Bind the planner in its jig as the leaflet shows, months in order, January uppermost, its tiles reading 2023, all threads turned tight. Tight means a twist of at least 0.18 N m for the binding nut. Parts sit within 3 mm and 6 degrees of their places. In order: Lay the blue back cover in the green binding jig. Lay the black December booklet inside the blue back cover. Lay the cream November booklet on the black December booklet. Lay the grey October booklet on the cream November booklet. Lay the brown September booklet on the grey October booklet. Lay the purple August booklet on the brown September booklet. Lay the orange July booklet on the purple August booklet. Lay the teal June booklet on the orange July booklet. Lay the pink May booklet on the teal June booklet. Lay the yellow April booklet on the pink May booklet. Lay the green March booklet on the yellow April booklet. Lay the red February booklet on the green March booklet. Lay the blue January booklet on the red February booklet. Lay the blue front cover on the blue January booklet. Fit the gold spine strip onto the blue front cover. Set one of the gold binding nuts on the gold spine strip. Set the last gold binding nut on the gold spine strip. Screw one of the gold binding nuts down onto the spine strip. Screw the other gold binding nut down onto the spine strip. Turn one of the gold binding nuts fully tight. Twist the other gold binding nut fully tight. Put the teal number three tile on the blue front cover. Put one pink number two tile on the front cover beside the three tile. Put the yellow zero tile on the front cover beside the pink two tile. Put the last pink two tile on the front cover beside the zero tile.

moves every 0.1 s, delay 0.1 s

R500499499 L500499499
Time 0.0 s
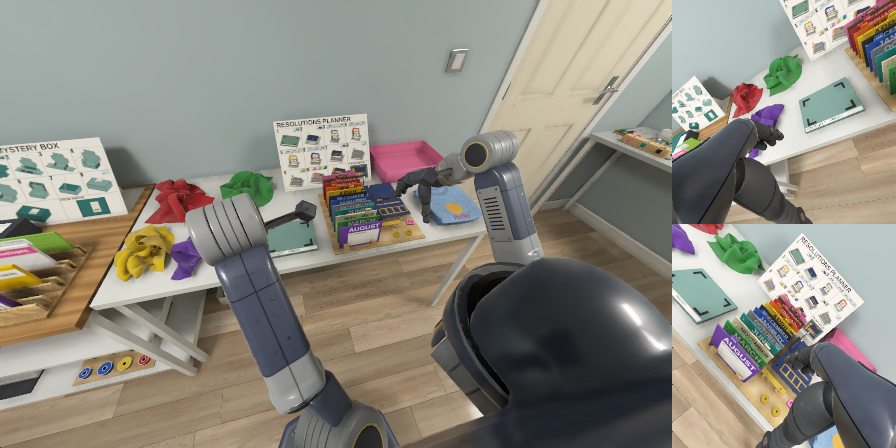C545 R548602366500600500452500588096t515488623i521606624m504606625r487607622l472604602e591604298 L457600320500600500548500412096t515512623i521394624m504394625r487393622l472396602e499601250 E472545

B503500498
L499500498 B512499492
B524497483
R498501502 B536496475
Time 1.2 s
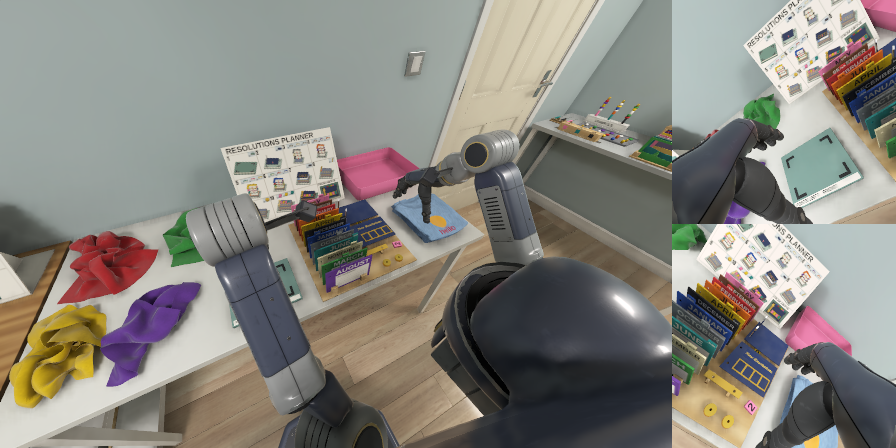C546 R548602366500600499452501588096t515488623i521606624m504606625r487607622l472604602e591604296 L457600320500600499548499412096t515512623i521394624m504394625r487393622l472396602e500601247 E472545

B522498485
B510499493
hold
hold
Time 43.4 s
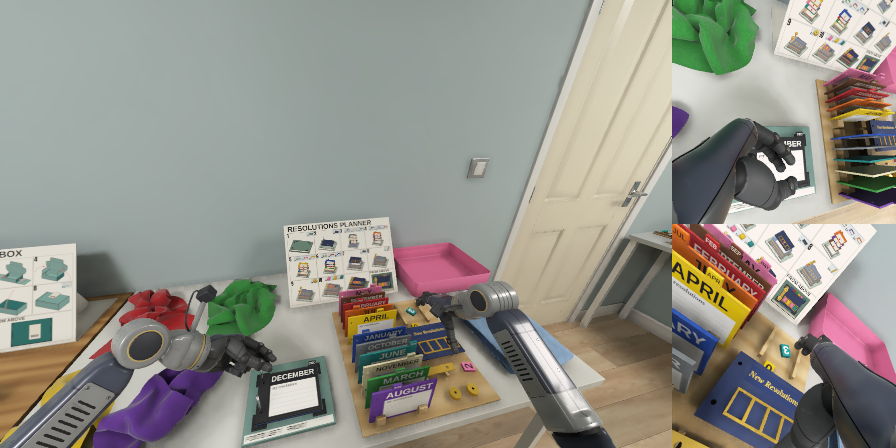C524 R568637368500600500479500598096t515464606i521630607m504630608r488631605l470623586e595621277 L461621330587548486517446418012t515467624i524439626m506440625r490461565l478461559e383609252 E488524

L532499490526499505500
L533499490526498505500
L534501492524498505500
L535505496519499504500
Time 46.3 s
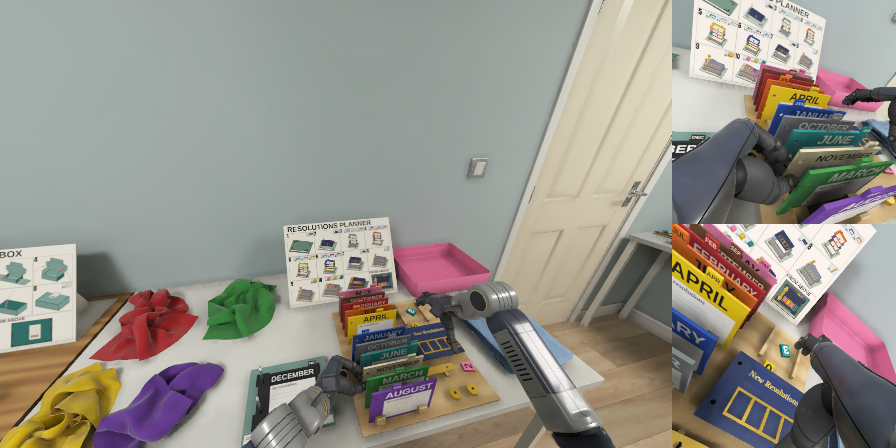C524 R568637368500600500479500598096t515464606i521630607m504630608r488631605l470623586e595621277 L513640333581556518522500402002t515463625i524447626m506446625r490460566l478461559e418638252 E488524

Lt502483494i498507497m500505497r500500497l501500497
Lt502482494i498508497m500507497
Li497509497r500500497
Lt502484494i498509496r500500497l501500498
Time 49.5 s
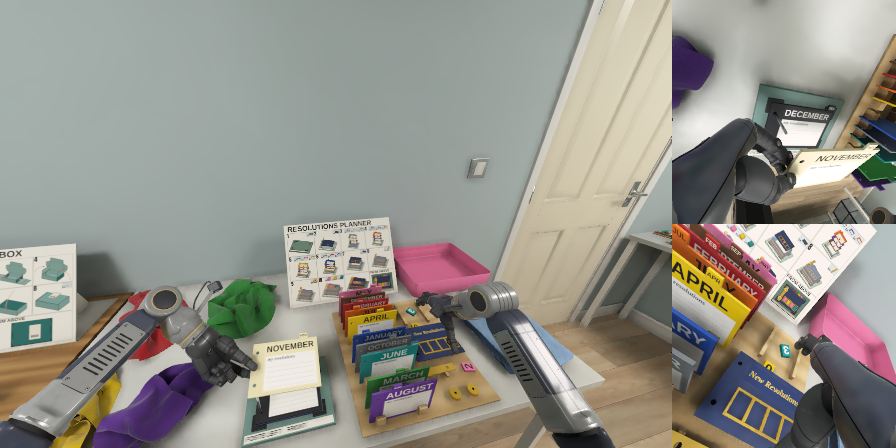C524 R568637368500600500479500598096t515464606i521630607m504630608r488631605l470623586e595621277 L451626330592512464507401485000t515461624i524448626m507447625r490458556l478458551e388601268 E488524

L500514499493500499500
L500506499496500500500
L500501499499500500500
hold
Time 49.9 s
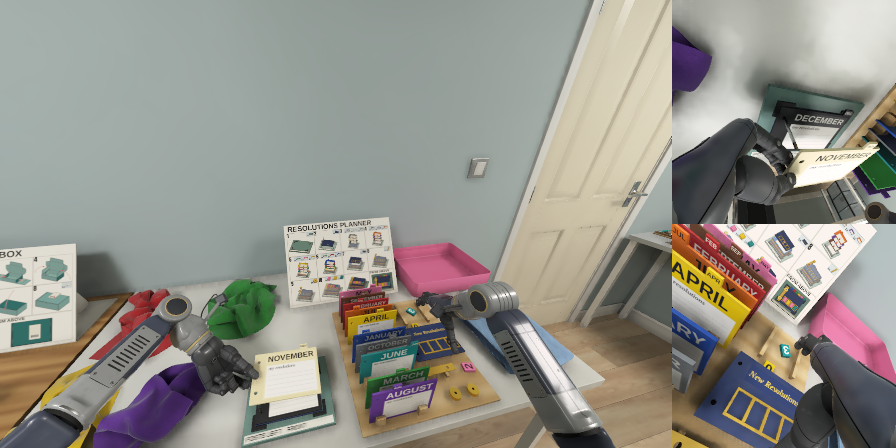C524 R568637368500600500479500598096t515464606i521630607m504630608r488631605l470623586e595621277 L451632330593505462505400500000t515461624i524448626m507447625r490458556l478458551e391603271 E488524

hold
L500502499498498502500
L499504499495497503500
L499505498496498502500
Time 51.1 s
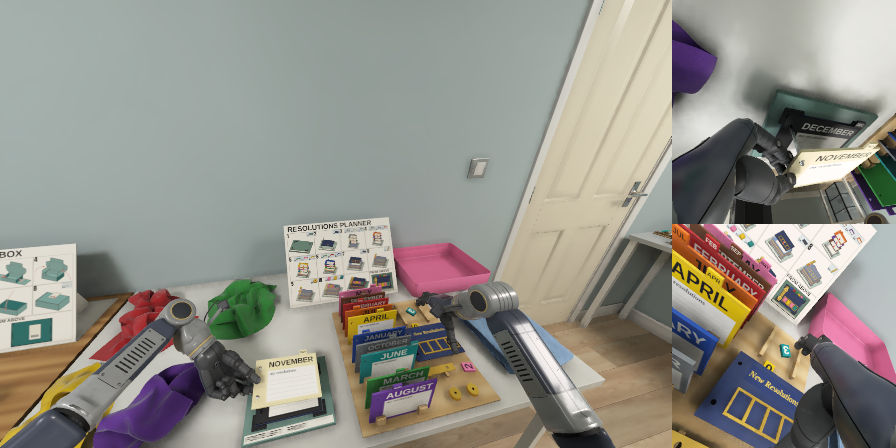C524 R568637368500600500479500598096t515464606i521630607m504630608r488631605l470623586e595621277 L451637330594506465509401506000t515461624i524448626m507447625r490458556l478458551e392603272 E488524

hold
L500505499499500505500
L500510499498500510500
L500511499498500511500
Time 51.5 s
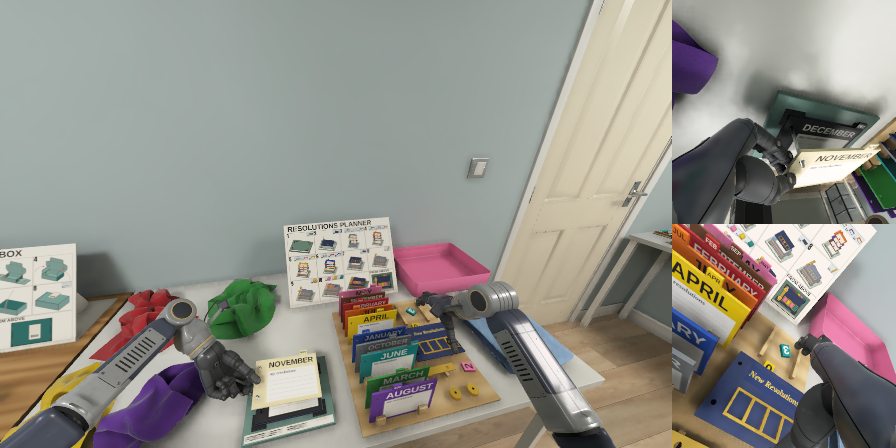C524 R568637368500600500479500598096t515464606i521630607m504630608r488631605l470623586e595621277 L451638331593509465512401507000t515461624i524448625m507447625r490458556l478458551e392602272 E488524

L500509499498500510500t503487496i498505498m499505498r500499500
L500506499499500507500t501496498i499502499m500502499
L498502500t500501500i500499500m500499500r500501500
L493500501500500501500t500503500i500498500m500498500r500501500
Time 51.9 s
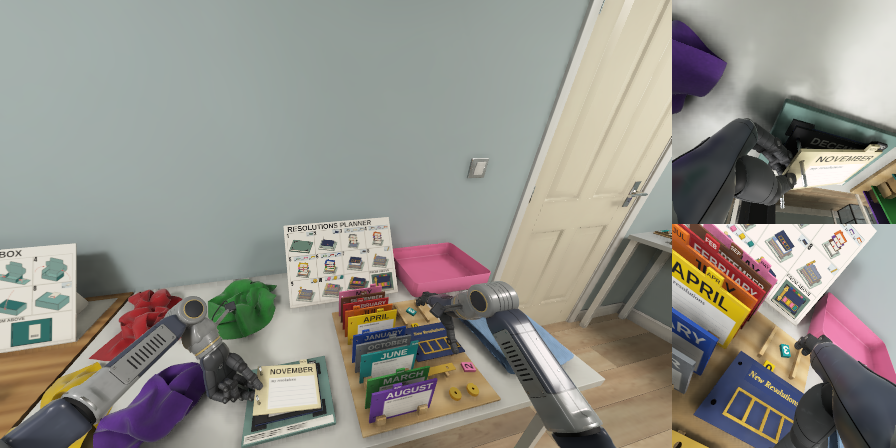C524 R568637368500600500479500598096t515464606i521630607m504630608r488631605l470623586e595621277 L451643330591521465526404509000t515462624i524448626m506446625r490458556l478458551e392600274 E488524

L488498503t500503500i500497500m500497500
L484493505503500500500m500497500
L483485506507501501500t500503500i500497500m500496500
L486472504513502501500t500501500e486484493
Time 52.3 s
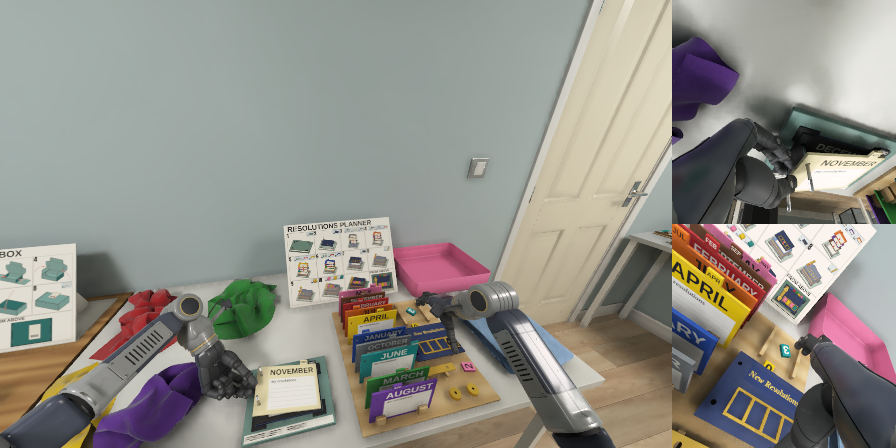C524 R568637368500600500479500598096t515464606i521630607m504630608r488631605l470623586e595621277 L445641333591524465527404506007t515465624i524444626m507443625r490459556l478458551e391598274 E488524

L491461502518503501500i500496500r500500503l500502503e482484486
L498460500522504501500m500499500r500501503l500501503e484491484
L505465500524504500500r500501507l501502506e486496482
L512478501525504499500l501500503
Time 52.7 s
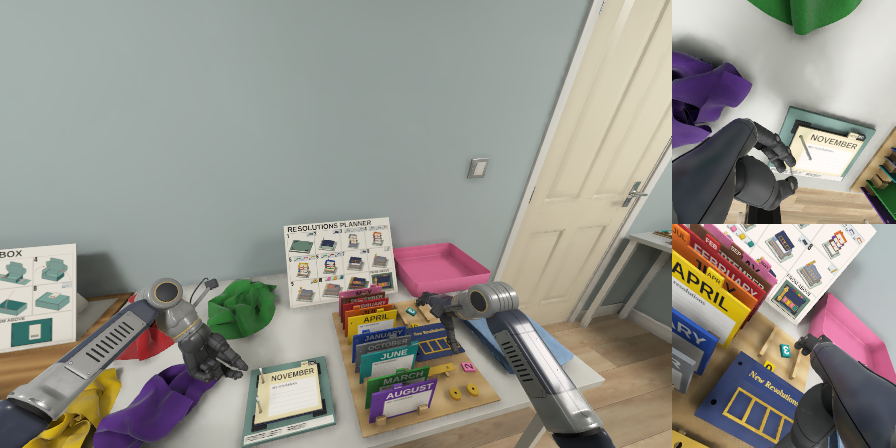C524 R568637368500600500479500598096t515464606i521630607m504630608r488631605l470623586e595621277 L442627334589533468529406482011t515466624i524441625m507441625r490459558l478459553e385593269 E488524

L517490502525505497500l500500503
L521496502525506496500r500500502l500500502
L523498502525506496500r500500502
L523499502524505497500r500500502e503521486
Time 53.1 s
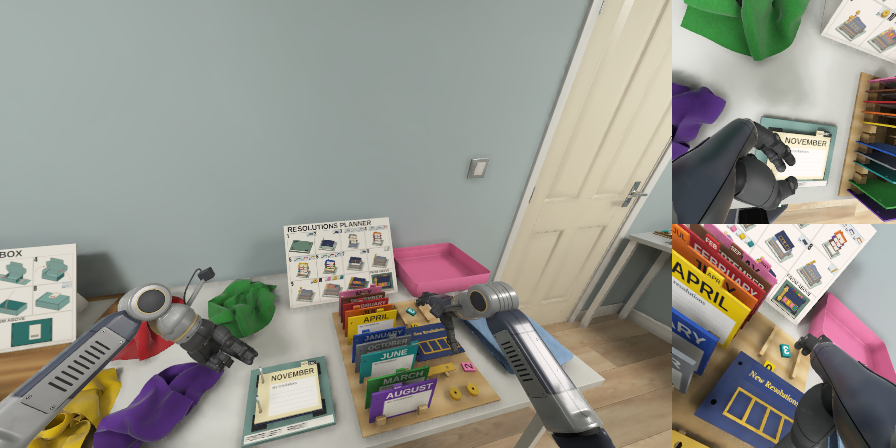C524 R568637368500600500479500598096t515464606i521630607m504630608r488631605l470623586e595621277 L449622336588541476523419445011t515466624i524440625m507440625r490460564l478460557e382598262 E488524

L523499502525505498500l501500501e504520486
L525499501525504499500r500500501e506521487
L526499501525502501500
L527499501525499504500l500501501
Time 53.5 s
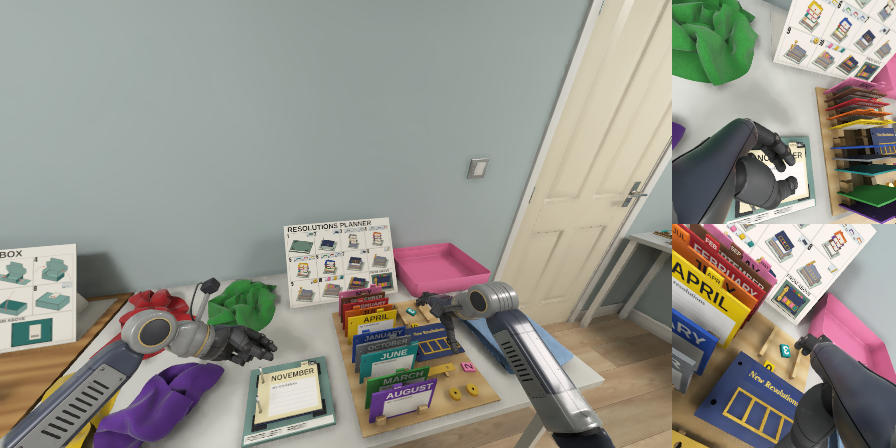C524 R568637368500600500479500598096t515464606i521630607m504630608r488631605l470623586e595621277 L460622337587546486516445418011t515466624i524440625m507440625r490460566l479460559e384608256 E488524

L528499501524498505500
L529499501524498505500
L531501502522498505500
L533506503517498504500e520520504
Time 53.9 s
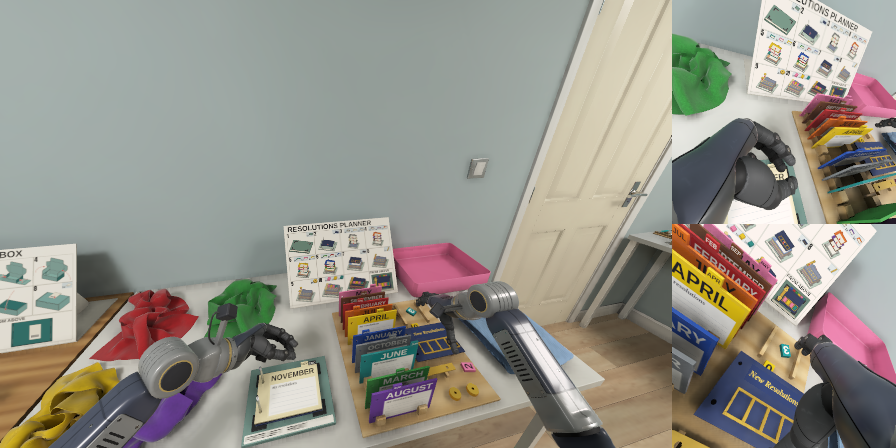C524 R568637368500600500479500598096t515464606i521630607m504630608r488631605l470623586e595621277 L472622339584554506519481404011t515466624i524440625m507440625r490460566l478461559e389617252 E488524

L535512505512499503500e523519508
L538517506e528519512
L539521507e530516514
L538521508501499500500e529513514
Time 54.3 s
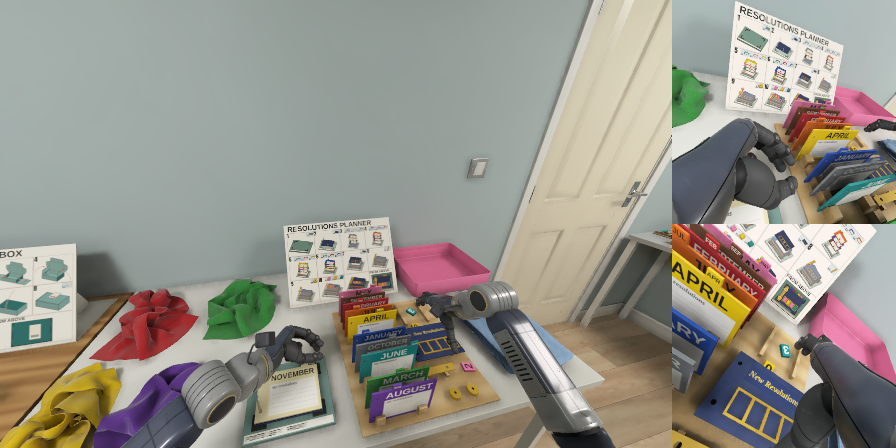C524 R568637368500600500479500598096t515464606i521630607m504630608r488631605l470623586e595621277 L488627342581556517521500402011t515466624i524440625m507440625r490460566l478461559e399625255 E488524

L534519507e526511513
L525515504
L516509503
L507504501
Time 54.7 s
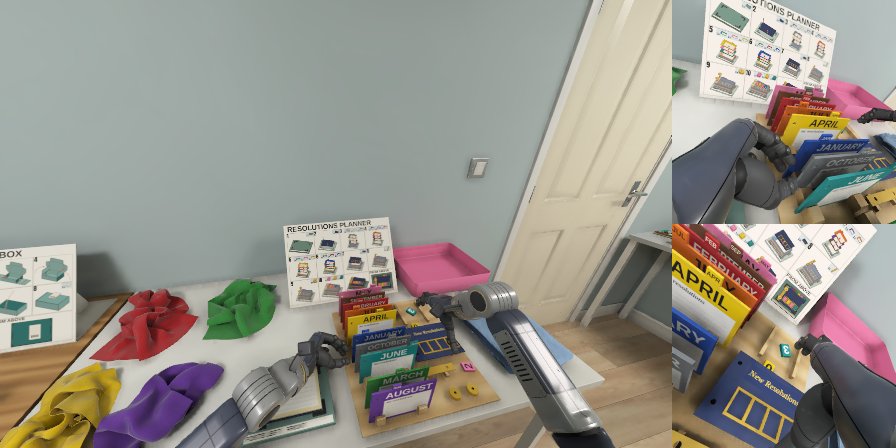C524 R568637368500600500479500598096t515464606i521630607m504630608r488631605l470623586e595621277 L503635345581556518521500402011t515466624i524440625m507440625r490460566l478461559e410630261 E488524

hold
hold
hold
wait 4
L505504501
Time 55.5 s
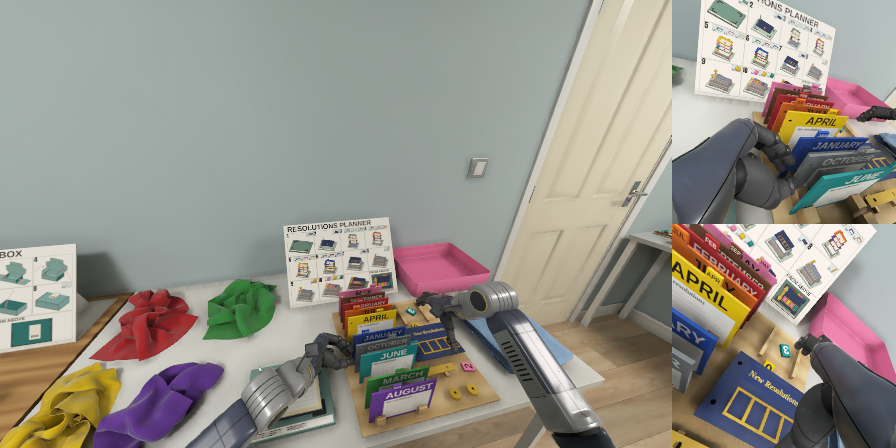C524 R568637368500600500479500598096t515464606i521630607m504630608r488631605l470623586e595621277 L505636346581556518522500402011t515466624i524440625m507440625r490460566l478461559e412630261 E488524

L511508502
L511507501
L508505500
L504502500
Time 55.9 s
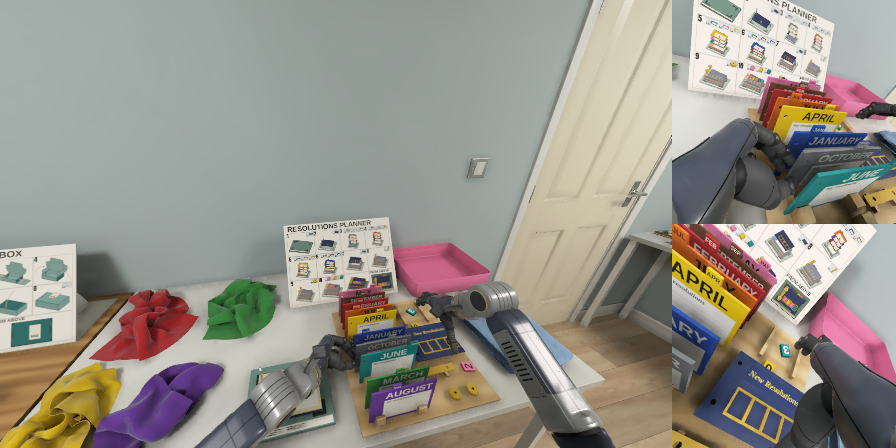C524 R568637368500600500479500598096t515464606i521630607m504630608r488631605l470623586e595621277 L509639347581556518522500402011t515466624i524440625m507440625r490460566l478461559e414631262 E488524

L501501500t500496500i500503500m500504500
Li500504500
Lt500496500i500504500m500504500
Lt500496500i500505500m500505500
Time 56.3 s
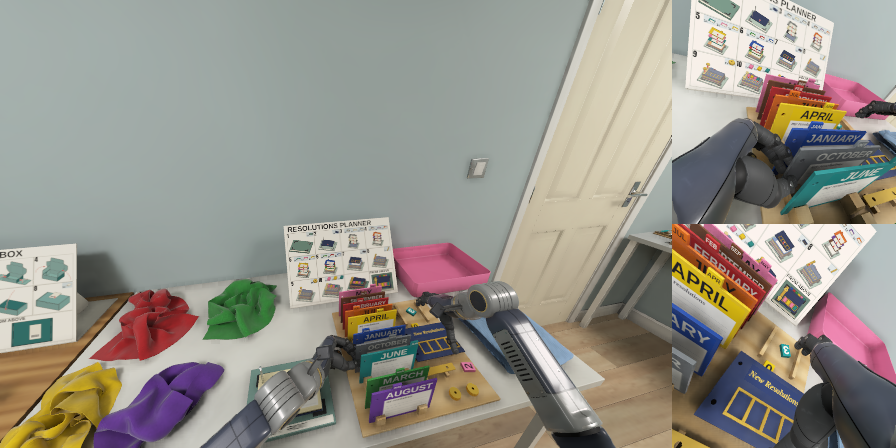C524 R568637368500600500479500598096t515464606i521630607m504630608r488631605l470623586e595621277 L510640347581556518522500402006t515464624i524444625m507443625r490460566l478461559e416632262 E488524

Lt500496500i500505500
Lt500501500i500499500m500505500
Lt501493498i499502499m499502499r500500499
Lt502486495i498505497m499504497r500500497l501500497
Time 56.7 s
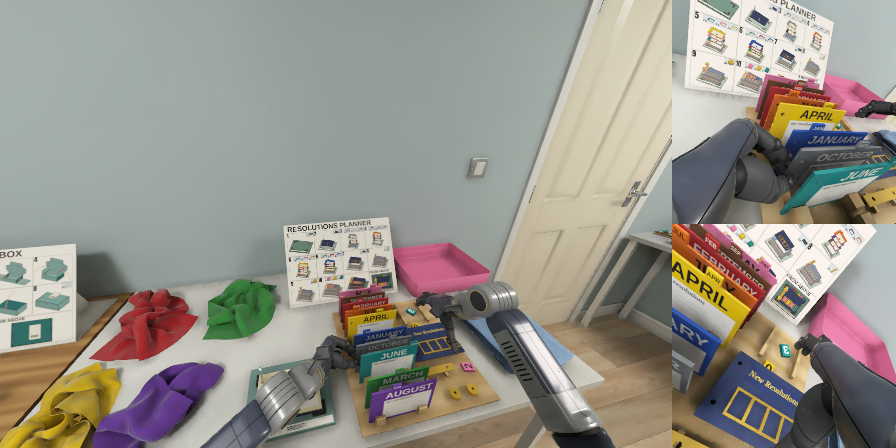C524 R568637368500600500479500598096t515464606i521630607m504630608r488631605l470623586e595621277 L510640347581556518522500402002t515463625i524447626m507447626r490460566l478461559e416632263 E488524

Lt502481493i498508497m499505496
Lm499506496r500500497
L499498499i498509497m499508496r500500497l501499497
L495494498
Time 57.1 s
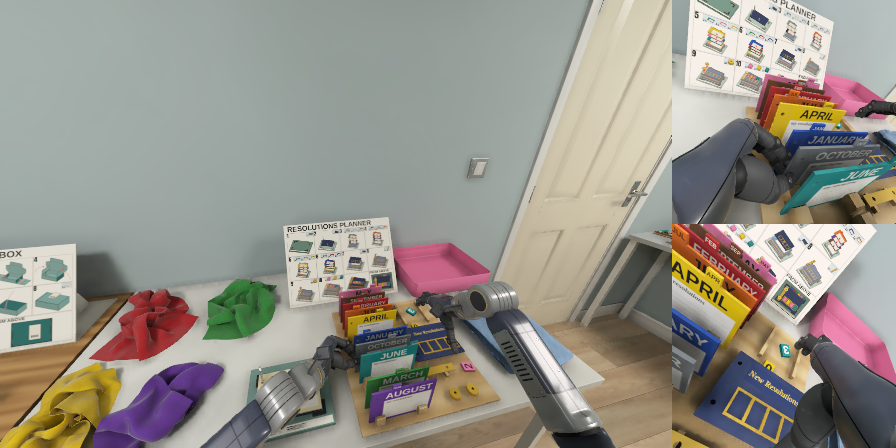C524 R568637368500600500479500598096t515464606i521630607m504630608r488631605l470623586e595621277 L510640347581556518522500402000t515461624i523447625m506446625r490460563l479461557e416632262 E488524

L489489497r500500497
L482484495r500499497l500500498
L475481494e479491497
L467479492m500507497r500499497l500500498e473488493
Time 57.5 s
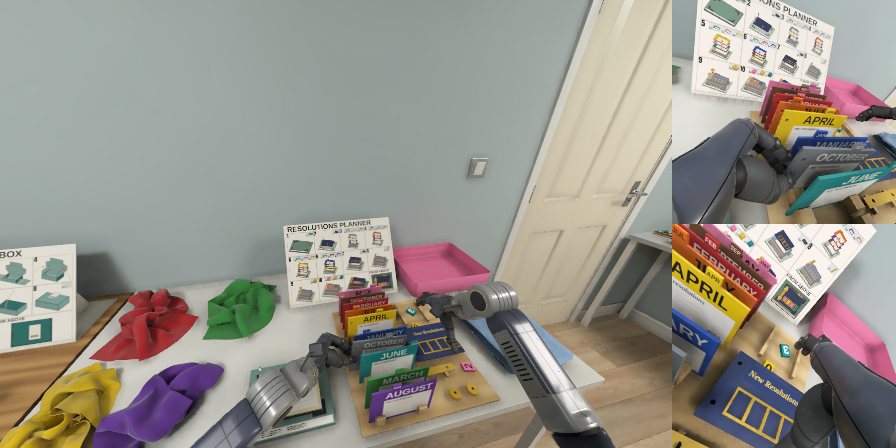C524 R568637368500600500479500598096t515464606i521630607m504630608r488631605l470623586e595621277 L505636346581556518522500402000t515461624i523447626m505447625r490460560l479460554e412631261 E488524

L461479490
L456479489
L454480489499501500500t501484494r500499499l500499499e467483480
L457483489497501499500e468479483
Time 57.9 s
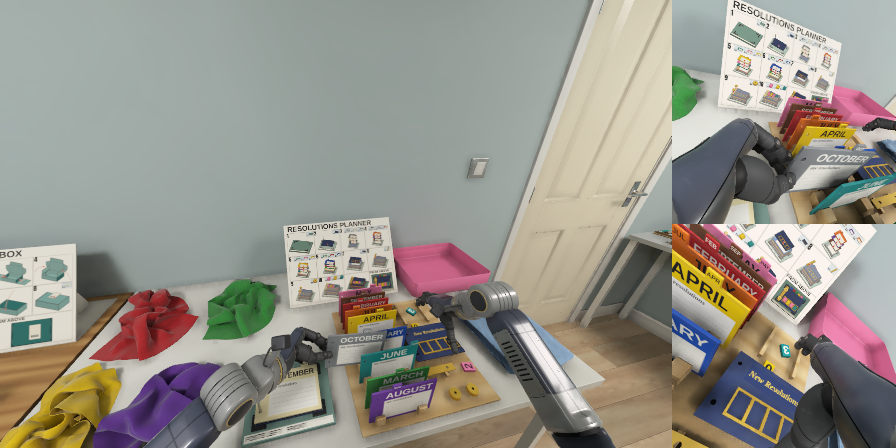C524 R568637368500600500479500598096t515464606i521630607m504630608r488631605l470623586e595621277 L489627342581556519522501402000t515461624i523447626m506447625r490459557l479460552e400626255 E488524

L461486491493500499500e472478488
L469490493487500498500r499499499l500499499e477477497
L476494494481500496500e482476506
L481498495477499496500e487477511
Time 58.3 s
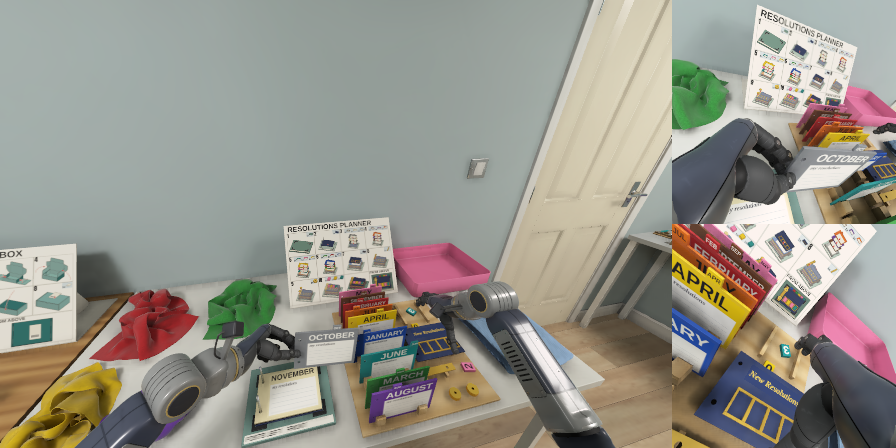C524 R568637368500600500479500598096t515464606i521630607m504630608r488631605l470623586e595621277 L472621338582556512522489403000t515461624i523447626m506447625r490458557l478459551e388617250 E488524

L484499496475499496500e491478515
L485500496475499496500e494480516
L485500495475499496500e496482515
L485500495475499495500e498484515
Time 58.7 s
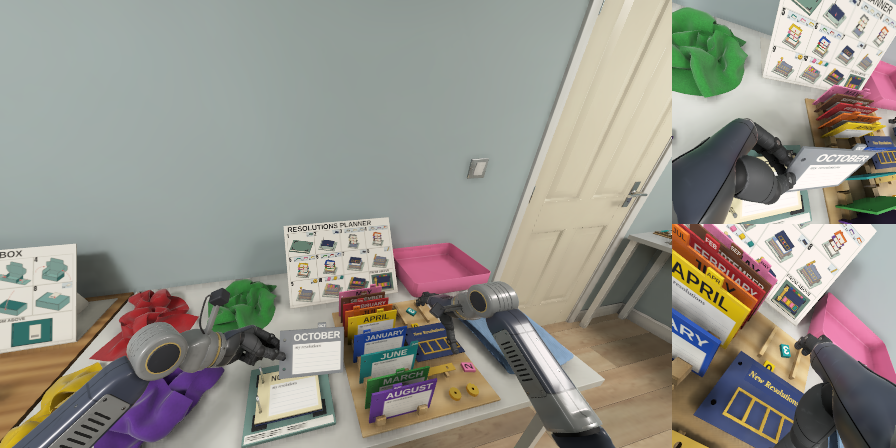C524 R568637368500600500479500598096t515464606i521630607m504630608r488631605l470623586e595621277 L465620336585552494522453414000t515461624i523447626m506447625r490458556l478458551e384608255 E488524

L485500495474500495500e499485515
L485501495474500496500e501486516
L485501495475499496500e502488515
L485502495475499496500e503490514
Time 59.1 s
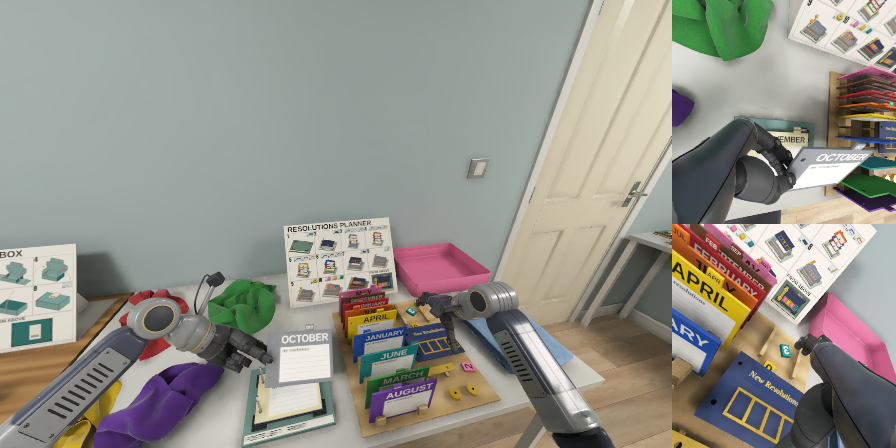C524 R568637368500600500479500598096t515464606i521630607m504630608r488631605l470623586e595621277 L458620333589539476518423439000t515461624i523447626m506447625r490458556l478458551e383601261 E488524

L485502495475499496500e505491515
L488507495476499496500e507495514
L491514496478500496500e509499514
L495522497481500496500e511504513
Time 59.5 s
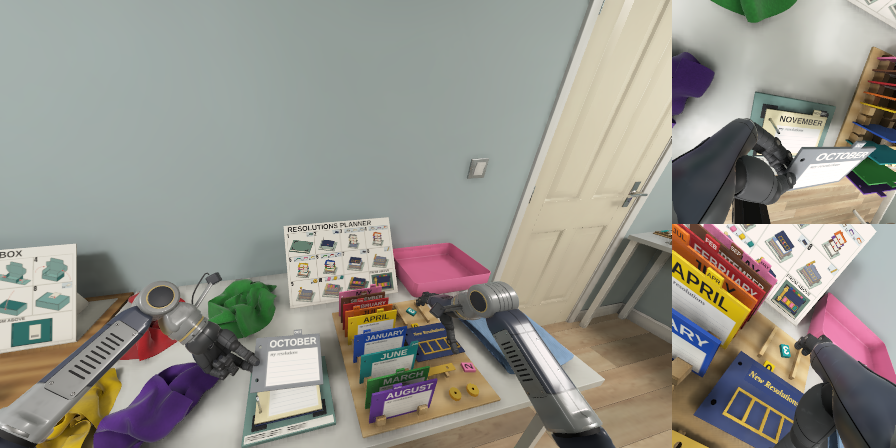C524 R568637368500600500479500598096t515464606i521630607m504630608r488631605l470623586e595621277 L452622331592522466514405473000t515461624i523447626m506447625r490458556l478458551e385598267 E488524

L498525498484499497500
L500521499488500498500
L500514499492500499500
L500506499
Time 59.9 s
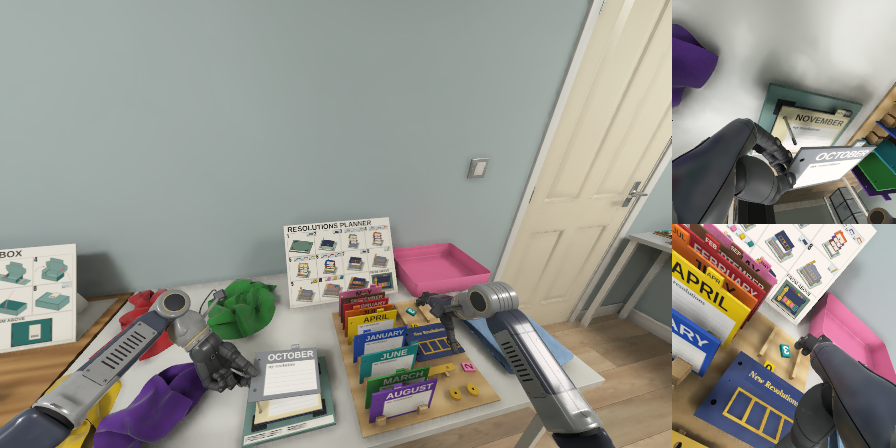C524 R568637368500600500479500598096t515464606i521630607m504630608r488631605l470623586e595621277 L451631330592509463509400498000t515461624i523447626m506447625r490458556l478458551e390600271 E488524

hold
hold
L500499499500500500500
L500500499
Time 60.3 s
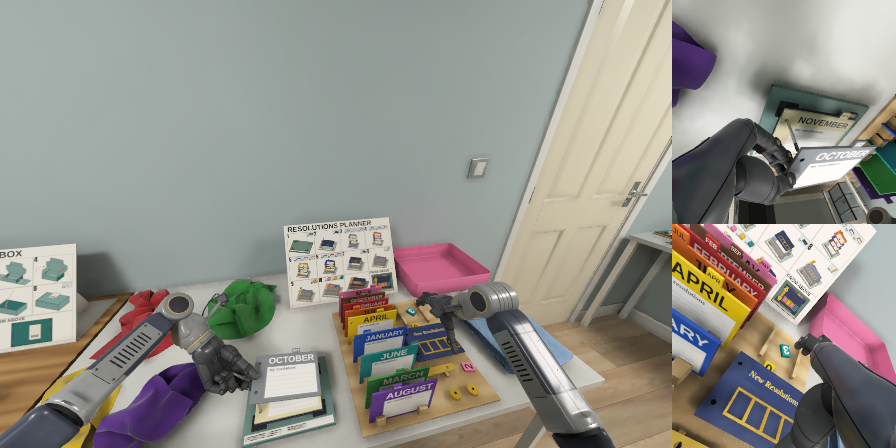C524 R568637368500600500479500598096t515464606i521630607m504630608r488631605l470623586e595621277 L451632330593507463509400501000t515461624i523447626m506447625r490458556l478458551e390601272 E488524

L499502499501498499500
L498503498502497499500
L499503498501498499500
L500504499500498499500
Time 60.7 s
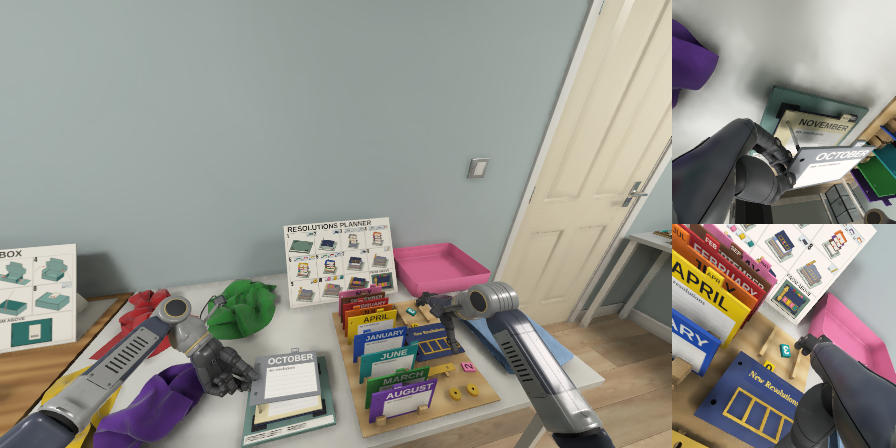C524 R568637368500600500479500598096t515464606i521630607m504630608r488631605l470623586e595621277 L451633330594507465508400500000t515461624i523447626m506447625r490458556l478458551e390602270 E488524

L500506499
L499506499
L499505499
L500504499
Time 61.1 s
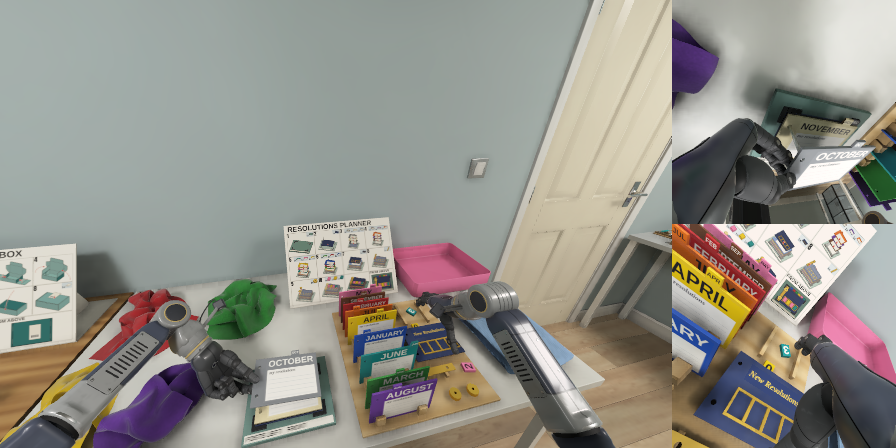C524 R568637368500600500479500598096t515464606i521630607m504630608r488631605l470623586e595621277 L450636330594506467507400501000t515461624i523447626m506447625r490458556l478458551e390604269 E488524

hold
hold
hold
L500505499500500505500
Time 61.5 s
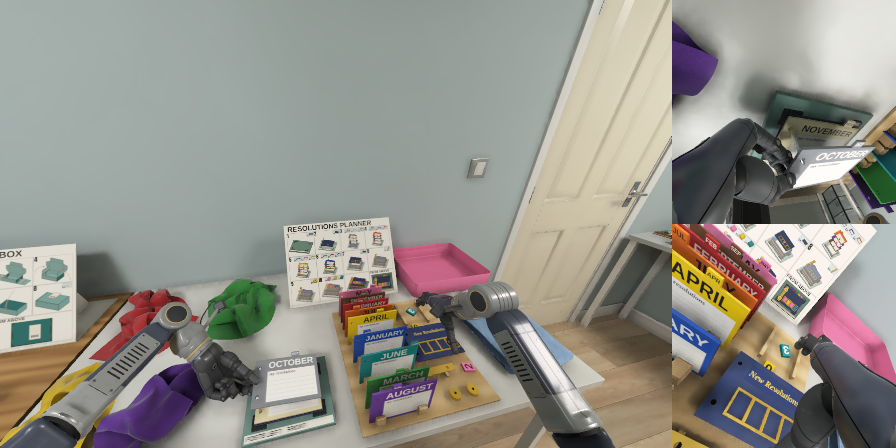C524 R568637368500600500479500598096t515464606i521630607m504630608r488631605l470623586e595621277 L451637330594506467507400501000t515461624i523447626m506447625r490458556l478458551e390604270 E488524

L500511499498500511500
L500512499497500512500
L500510500498500510500t501487495i499505498m500505497
L499505500499500506500t500496498i500502499m500501499
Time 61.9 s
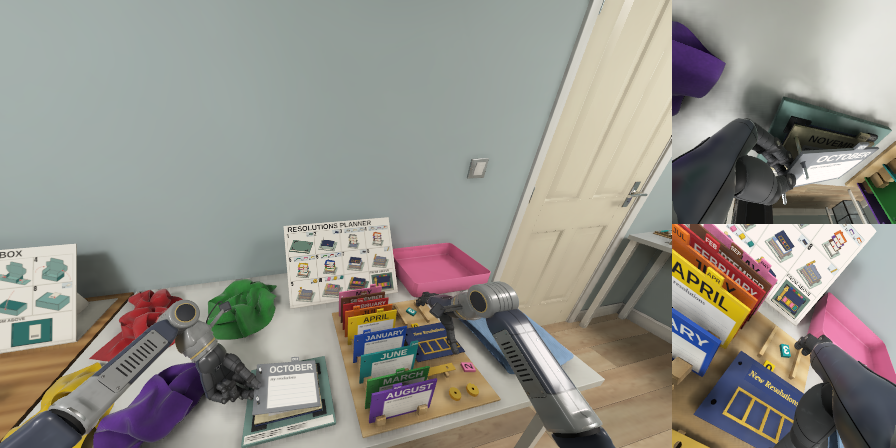C524 R568637368500600500479500598096t515464606i521630607m504630608r488631605l470623586e595621277 L450642330592518466521402504000t514462624i523448625m506447625r490458556l478458551e391602271 E488524

L497502500500500503500t500501500i500500499m500499500
L491500502t500502500i500498500m500497500e499493504
L485497504501500501500t500503500i500497500m500496500
L482489505504501501500i500497500
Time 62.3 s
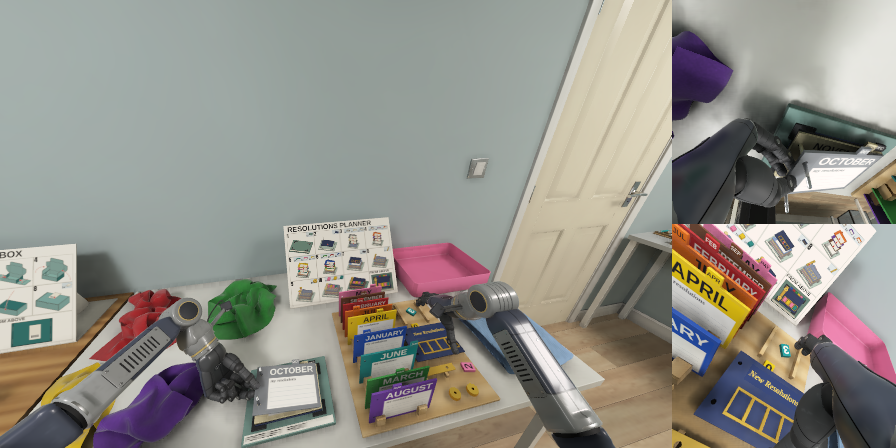C524 R568637368500600500479500598096t515464606i521630607m504630608r488631605l470623586e595621277 L448643332591523466525403504003t514464624i523446625m506445625r490458556l478458551e390600273 E488524

L483479505509501501500t500503500i500496500m500496500
L488466504516502501500t501501500i500495500r500502503l500501501
L495457504521504501500r500502506l501502505
L502461508524504501500r500501505l500502504e487488488
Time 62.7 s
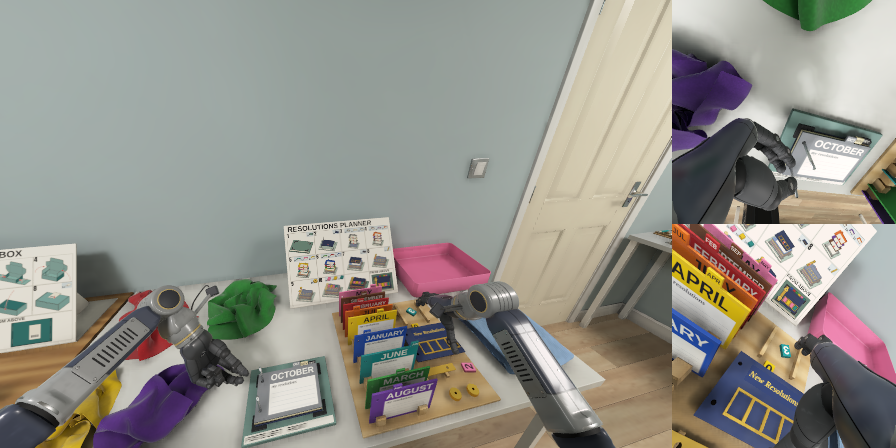C524 R568637368500600500479500598096t515464606i521630607m504630608r488631605l470623586e595621277 L442632334590530468527405486011t514467624i523442625m506441625r490459557l478459551e386596270 E488524

L507471514526504500500r500500503l501501506
L513484522526505498500r500500502
L518494528526506497500r500500502l501501504
L520498530526506497500r500500502l500500502
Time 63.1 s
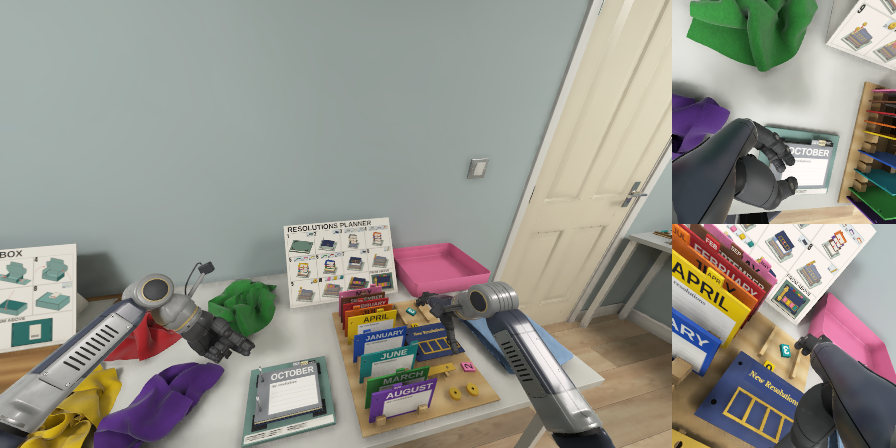C524 R568637368500600500479500598096t515464606i521630607m504630608r488631605l470623586e595621277 L446622343588541476524418449011t515467624i523440625m506441625r490459562l479460558e383594267 E488524

L520499530527505498500r500500502
L520499531527504499500r500500502l500500501e510513505
L521499532526503500500r500500502
L523500533526501503500
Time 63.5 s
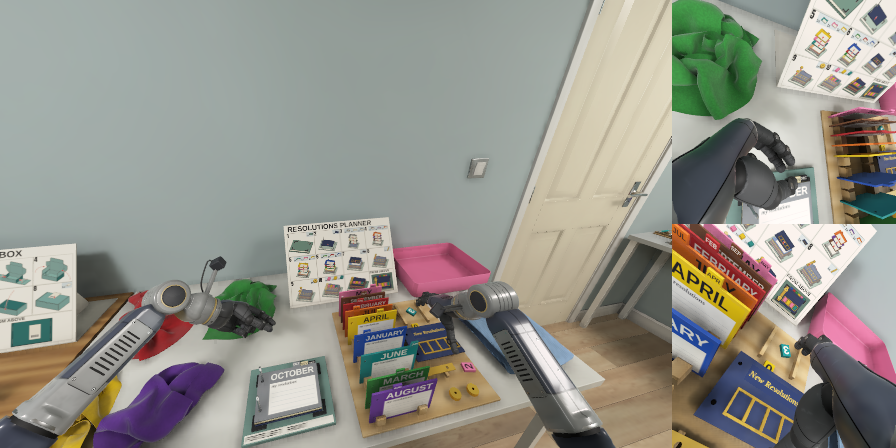C524 R568637368500600500479500598096t515464606i521630607m504630608r488631605l470623586e595621277 L455621357587547486517445418011t515467624i523440625m506441625r490459565l478461559e388600269 E488524

L524500535527499505500
L525500535526498505500
L525501533525498505500e517509512
L529507528520498505500e519507513
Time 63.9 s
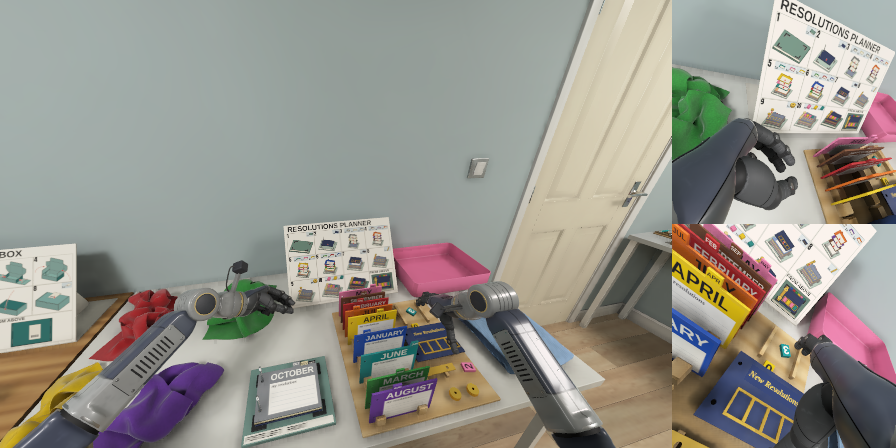C524 R568637368500600500479500598096t515464606i521630607m504630608r488631605l470623586e595621277 L465621374584554506519482404011t515467624i523440625m506441625r490459566l478461560e394605273 E488524

L533512522514498503500e522507515
L538518515508499501500e525507516
L541523510e527506516
L541524508500499500500e528504516
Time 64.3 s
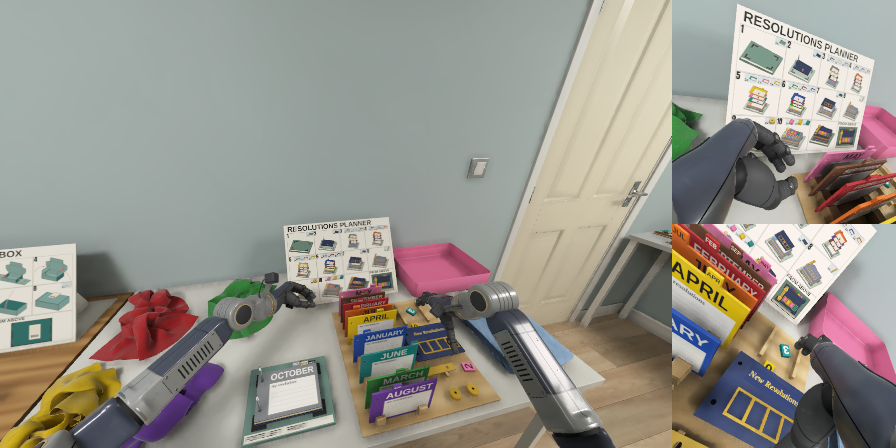C524 R568637368500600500479500598096t515464606i521630607m504630608r488631605l470623586e595621277 L480627383581556517520500402011t515467624i523440625m506441625r490459566l478461560e403608280 E488524

L537522507
L528516505
L518509503
L508504500
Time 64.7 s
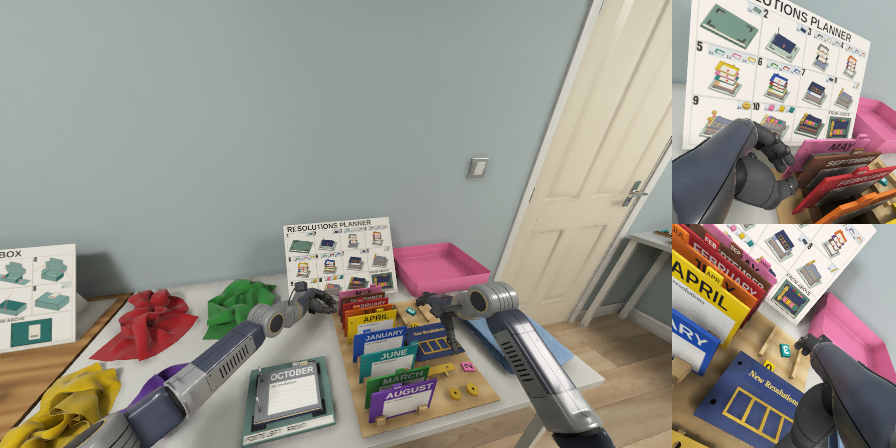C524 R568637368500600500479500598096t515464606i521630607m504630608r488631605l470623586e595621277 L494635386581556517521500402011t515467624i523440625m506441625r490459566l478461560e414609285 E488524

hold
hold
hold
L505504501
L511508502
